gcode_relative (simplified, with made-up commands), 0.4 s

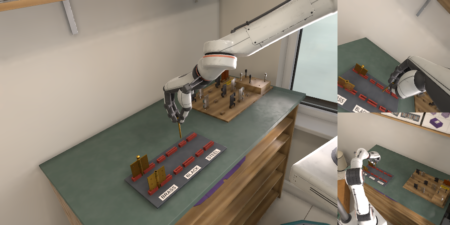R 469 424 218, 10 1 -100, 97 23 10, 0, tips 23 59 176, 33 79 178, 8 79 177, -14 61 80, -31 60 72. Base. Camera -154 782 671, 76 -39 -51, -51 -85 -11

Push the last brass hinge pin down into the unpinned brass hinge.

G91 G1 X-38.3 Y94.7 Z-0.2
